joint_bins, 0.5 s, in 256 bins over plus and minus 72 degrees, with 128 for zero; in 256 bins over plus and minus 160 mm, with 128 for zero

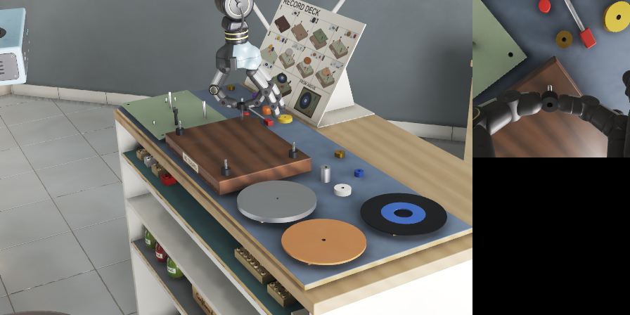R joints -15 49 -6 108 7 22 29, 686 112 88, 3 -2 -100, 91 -42 4, 17, tips 0 -23 157, 30 98 175, 0 17 159, -30 94 176. Torso joints 675. Base. Camera 291 -1661 795, 19 89 -42, 97 -22 -4

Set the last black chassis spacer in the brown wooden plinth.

128 130 128 127 128 126 128 3 128 128 128 128 128 128 128 128 128 128 128 128 128 128 128 128
